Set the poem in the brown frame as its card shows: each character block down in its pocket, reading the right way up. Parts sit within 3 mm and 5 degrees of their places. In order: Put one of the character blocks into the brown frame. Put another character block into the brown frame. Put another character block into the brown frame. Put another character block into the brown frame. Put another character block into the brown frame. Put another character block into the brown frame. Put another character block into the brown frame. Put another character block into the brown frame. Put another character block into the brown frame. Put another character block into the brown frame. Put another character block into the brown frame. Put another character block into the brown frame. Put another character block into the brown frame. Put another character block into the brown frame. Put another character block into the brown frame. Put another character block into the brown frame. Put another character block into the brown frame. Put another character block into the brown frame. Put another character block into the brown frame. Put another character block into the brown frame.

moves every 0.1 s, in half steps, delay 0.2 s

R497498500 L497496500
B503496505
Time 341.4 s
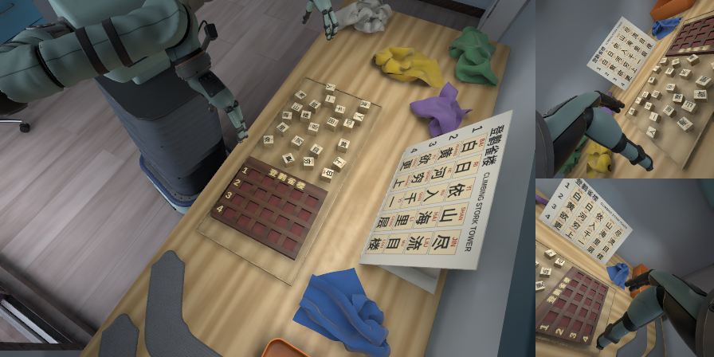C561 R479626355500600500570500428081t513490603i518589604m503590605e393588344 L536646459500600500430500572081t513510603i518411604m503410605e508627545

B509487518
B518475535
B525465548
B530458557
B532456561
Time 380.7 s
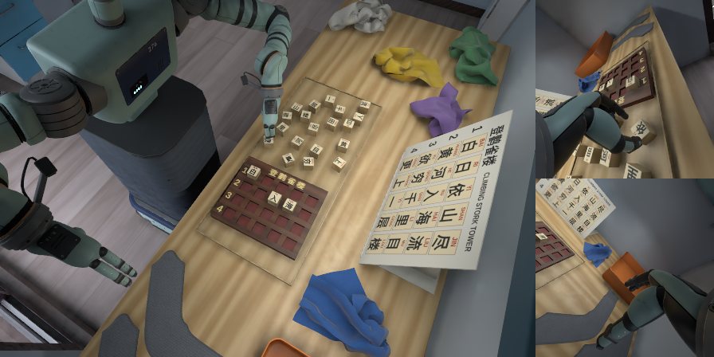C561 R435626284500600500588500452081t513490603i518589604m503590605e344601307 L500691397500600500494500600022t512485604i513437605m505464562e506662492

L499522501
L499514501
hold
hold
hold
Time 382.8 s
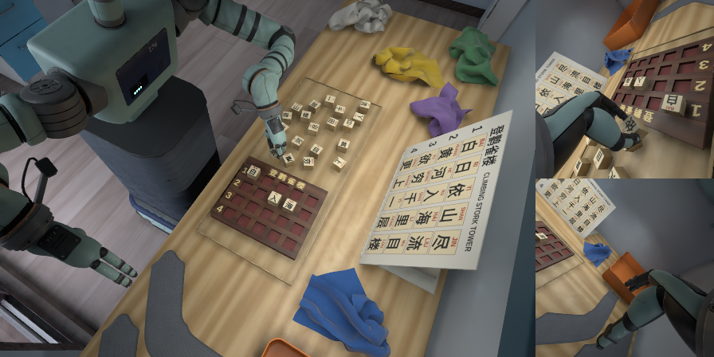C561 R435626284500600500588500452081t513490603i518589604m503590605e344601307 L506686375499600500443499582014t512480604i512443605m505463555e510662467

L513516438500452497500
L508526459499468499500m500499499
L505522482499482499500
L502514496
hold
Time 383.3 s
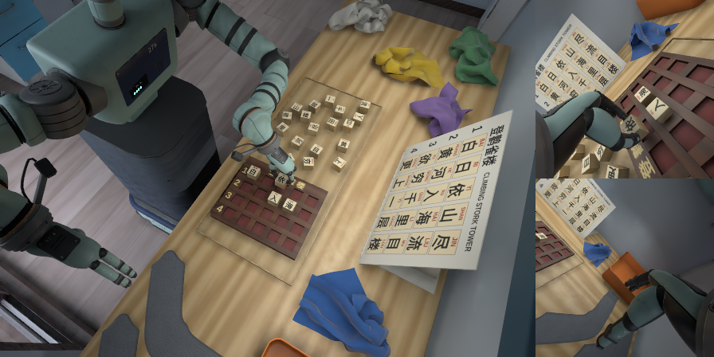C561 R435626284500600500588500452081t513490603i518589604m503590605e344601307 L510690357499600501412499548014t512480604i512443605m505463553e505662441

L497500503499500499500
hold
hold
hold
L500496503
hold
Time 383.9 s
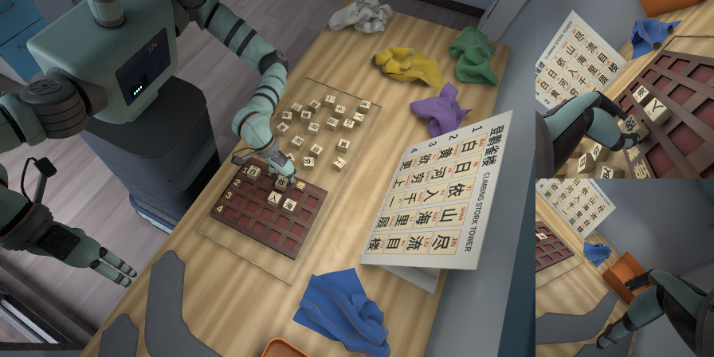C561 R435626284500600500588500452081t513490603i518589604m503590605e344601307 L510692356500600500412500547014t512480604i512443605m505463553e504663440

hold
L500498503499502501500
L500500500
L500502500499500501500
L500504503
L498506504
L500508503
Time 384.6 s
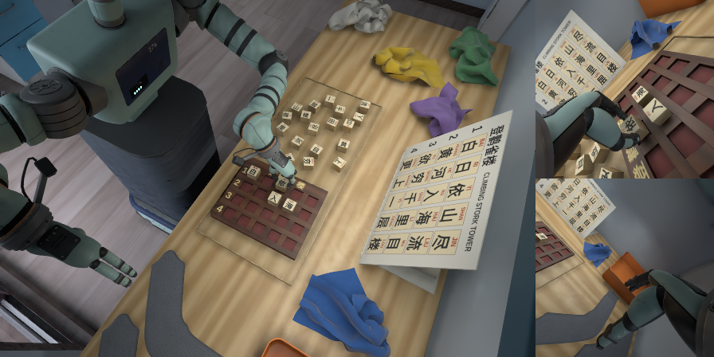C561 R435626284500600500588500452081t513490603i518589604m503590605e344601307 L510693356499600499412500548014t512480604i512443605m505463553e504663440

L499508501
L500508503
L500506503
L500500503
hold
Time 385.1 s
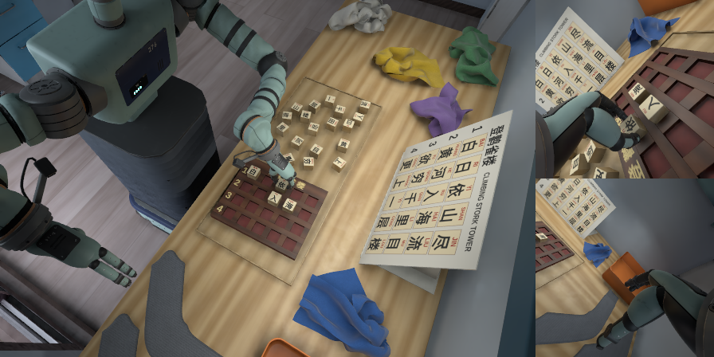C561 R435626284500600500588500452081t513490603i518589604m503590605e344601307 L510696356499600499412500548014t513480604i512443605m505463553e503664441

hold
L500496503t500488497i502513497
Lt500496499i501504499
Lt500501500i500499500
L499494501t500501500i500499500
Lt500502500i500498500
L500492503t500502500i500498500
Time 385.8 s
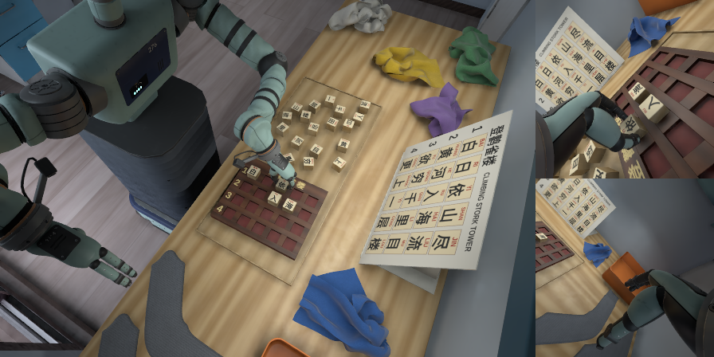C561 R435626284500600500588500452081t513490603i518589604m503590605e344601307 L510696356499600499412500548016t512481604i512442605m505463553e503664441

L500486503t500504500i500495500m500500501
L500478503i500496500m500501505
L505468509m500501506
L518462519m500501506
L547472541500498500500m500500505
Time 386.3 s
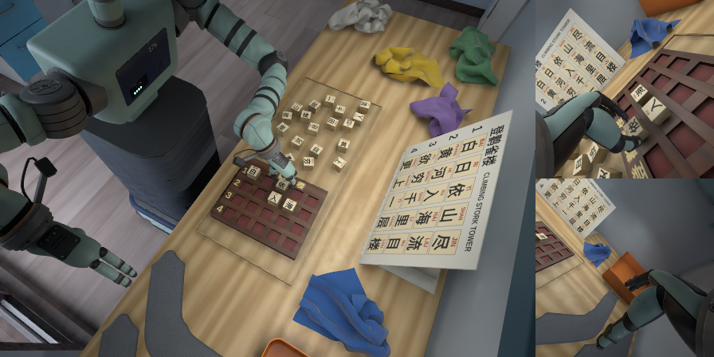C561 R435626284500600500588500452081t513490603i518589604m503590605e344601307 L510693356499600499412500548022t512485604i512437606m505463555e504664440

L576486560500496500500
L597494576500496500500
L607498586501494499500
L609498589501494499500
L609498586501496499500
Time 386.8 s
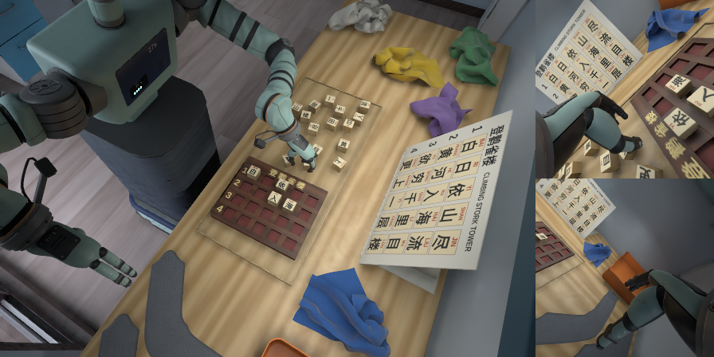C561 R435626284500600500588500452081t513490603i518589604m503590605e344601307 L526688368499600499411500546023t512486604i512436605m505464562e509661453

L600502579501496499500
L586504570500496500500
L557506548499496499500e503488530
L529504525
L510500510
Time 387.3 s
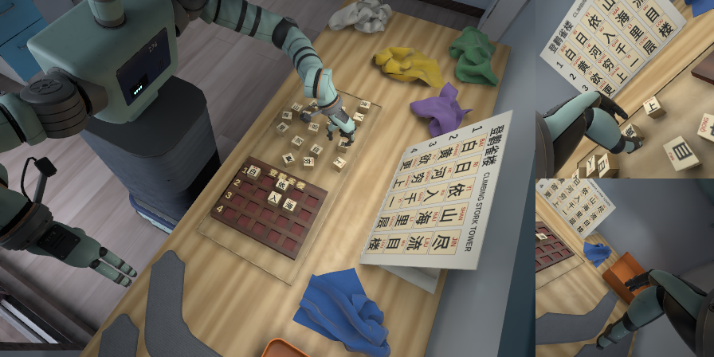C561 R435626284500600500588500452081t513490603i518589604m503590605e344601307 L555689390499600500409499542023t512486604i512436605m505464562e513657471

hold
hold
hold
hold
L499506501
L499516501
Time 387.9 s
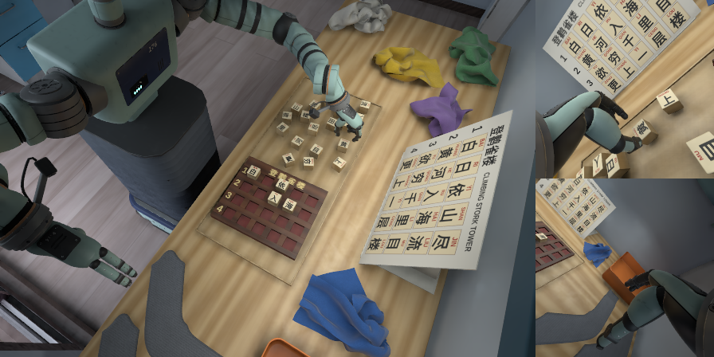C561 R435626284500600500588500452081t513490603i518589604m503590605e344601307 L559690393500600500409500541023t512486604i512436605m505464562e513656473

L499524501
L499528501
L499522501
L499512501
L499504501
